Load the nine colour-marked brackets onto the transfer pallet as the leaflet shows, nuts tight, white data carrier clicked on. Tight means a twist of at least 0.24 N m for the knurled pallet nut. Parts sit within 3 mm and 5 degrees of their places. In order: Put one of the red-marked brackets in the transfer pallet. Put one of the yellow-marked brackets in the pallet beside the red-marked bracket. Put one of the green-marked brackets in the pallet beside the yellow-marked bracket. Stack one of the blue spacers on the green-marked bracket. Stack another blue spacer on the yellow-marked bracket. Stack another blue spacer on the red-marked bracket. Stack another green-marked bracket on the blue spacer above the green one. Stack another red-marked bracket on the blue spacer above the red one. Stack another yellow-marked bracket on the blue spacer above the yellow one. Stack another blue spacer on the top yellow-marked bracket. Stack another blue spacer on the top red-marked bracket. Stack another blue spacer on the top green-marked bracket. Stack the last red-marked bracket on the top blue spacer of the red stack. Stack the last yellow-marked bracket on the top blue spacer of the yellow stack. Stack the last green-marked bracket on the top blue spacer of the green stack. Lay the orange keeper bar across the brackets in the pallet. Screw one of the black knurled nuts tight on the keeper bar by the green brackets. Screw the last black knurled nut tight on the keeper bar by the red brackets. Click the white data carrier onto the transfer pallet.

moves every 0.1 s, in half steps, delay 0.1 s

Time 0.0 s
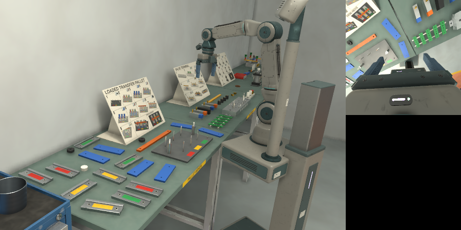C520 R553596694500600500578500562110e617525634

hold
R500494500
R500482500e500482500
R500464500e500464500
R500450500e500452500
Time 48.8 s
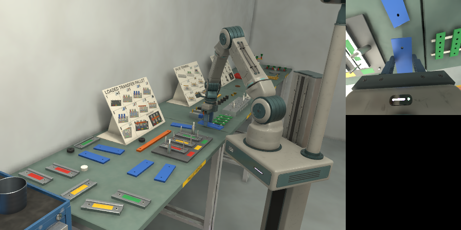C520 R560660677500600500558500582047e571533625

R436444441500490500500
R428454435500490500500
R425464432498492499500
R425472432498492499500
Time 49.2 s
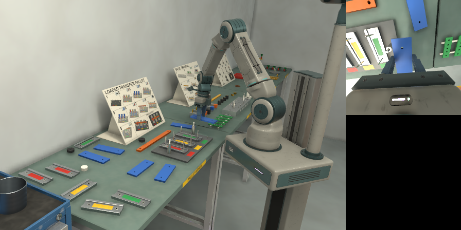C520 R547649665500600501552500585047e569524612

R426484434500490500500
R429498438500490500500
R445520451
R464538467
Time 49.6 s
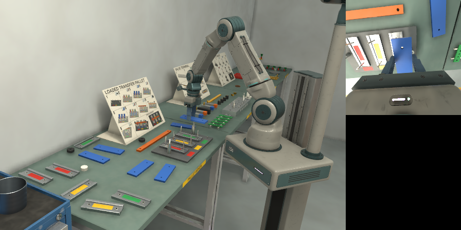C520 R531647651500600500547500588047e562522601

R483544484
R493536495
R501522498
hold
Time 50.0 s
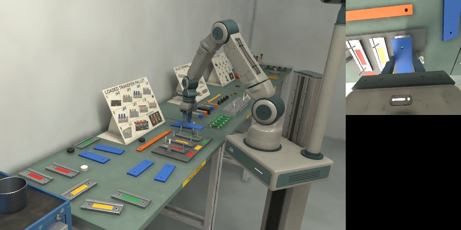C520 R529654649500600500547500588047e559526603

R500500500500498500500
hold
hold
R500502500
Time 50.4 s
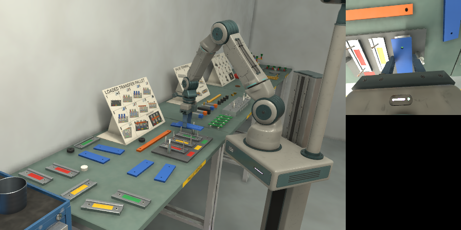C520 R529655649500600500546500589047e558526604

R500506500
R499508502
R499510502
R500510500
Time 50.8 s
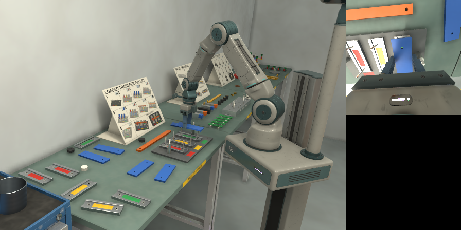C520 R529656649500600500546500589047e558527604

R498512499
R498512499
R500512500
R500512500
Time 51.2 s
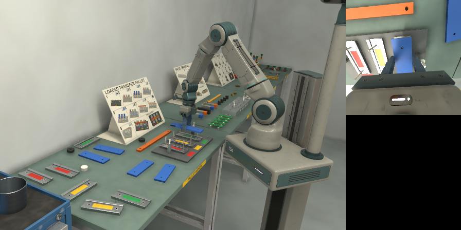C520 R529658649500600500546500589047e557528605

R500512500
R500512500
R500512500
R500512500
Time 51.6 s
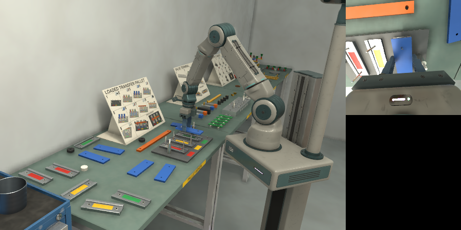C520 R529661649500600500546500589047e556530607

R500512500
R500512500
R500512500
R500512500
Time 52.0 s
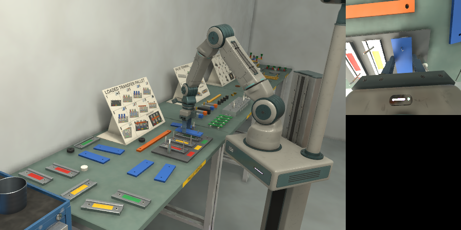C520 R529664649500600500546500589047e555531608

R500510500
R498510499
R498512499
R500512500
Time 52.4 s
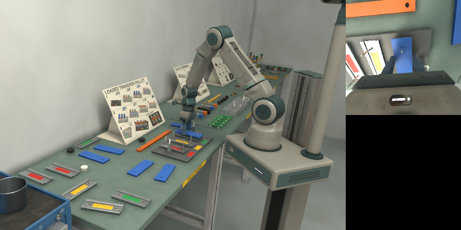C520 R529666649500600500546500589047e554532609

R500512500
R500510500
hold
hold
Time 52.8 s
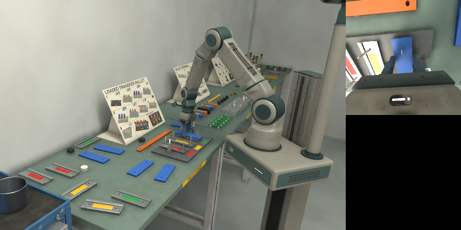C520 R529668649500600500546500589047e553534610

R500500500500502500510
hold
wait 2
R500496500
R500480500
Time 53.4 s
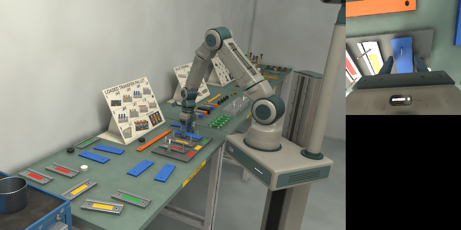C520 R529668649500600500547500588057e553534610

R500458500
R498434504
R499424508500498500500
R496434531500496500500
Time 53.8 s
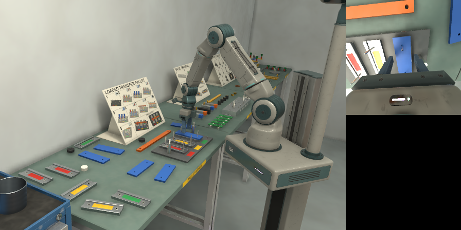C520 R529661649500600500547500588057e556530607

R493456553500494500503
R488484580500492500500
R488506597500490500505
R485522602500488500500
